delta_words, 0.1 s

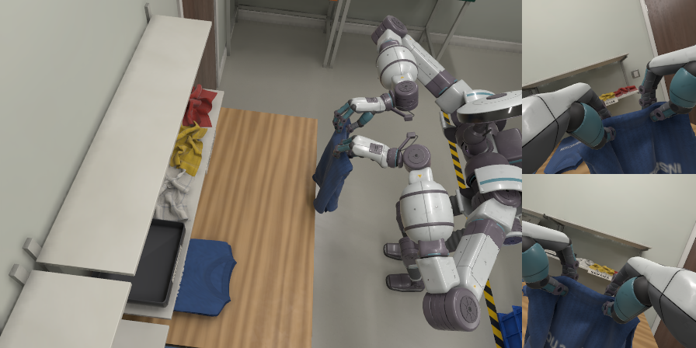R 367 1042 966, -52 81 -26, -85 -52 9, 2, tips 22 47 152, 30 68 154, 5 70 154. L 356 1044 855, -45 82 36, 86 51 -8, 1, tips 23 -49 152, 29 -71 154, 6 -70 154. Base. Camera 2194, 5 81 58, 100 -7 0

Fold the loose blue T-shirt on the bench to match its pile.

R left 2 down 22 near 2 tipright 1 close 2t502521491i499487495m501494497 L left 3 down 22 near 2 tipright 1 close 1t501480492i500515494m500507496 B500500500
